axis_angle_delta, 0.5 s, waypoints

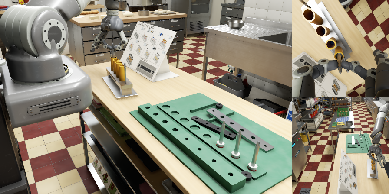R 488 556 1026, -4 3 -100, -73 69 5, 5, tips 0 -17 157, 30 100 175, 0 12 160, -30 103 173. Base. Camera -19 -650 1375, 46 78 -44, 86 -51 0

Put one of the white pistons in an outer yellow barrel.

position: 0.1 0.1 -1.1; rotation: 0.86 -0.45 -0.26 0.1; gripper: 0.0; thumb: 0.0 1.0 -0.5; index: 0.0 0.0 0.0; middle: 0.0 -1.7 -1.0; ring: 0.0 0.6 -0.4
base: 0.0 0.0 0.0
